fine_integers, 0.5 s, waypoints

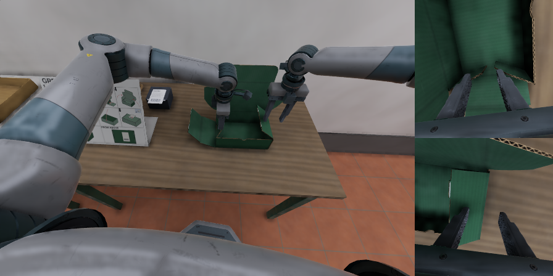R 635 -202 129, -1 1 -100, 10 -99 -1, 59. L 618 26 85, 14 1 -99, -98 -10 -14, 50. Base. Head 9 54. Camera 124 11 640, 57 9 -81, 16 -99 0
63508,-20159,12917,-31301,-1619,107,5887,61845,2573,8493,-22544,20355,-1527,5009,0,0,0,1581,9488

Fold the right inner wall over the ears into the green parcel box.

63879,-18297,8534,-31278,-1699,-1426,8788,61756,2659,8015,-22542,20389,-1446,5046,7,9,3,1570,9490
